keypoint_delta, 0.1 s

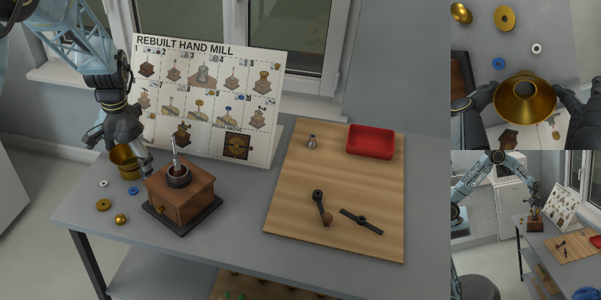R -268 735 795, 0 100 1, -75 0 66, 106, tips 0 -66 176, 30 124 157, 0 63 178, -30 125 157. Base. Camera 769, -2 66 75, 100 3 0

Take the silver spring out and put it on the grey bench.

R500496500503500497496500503t500500500i500499500m500500500r500500501
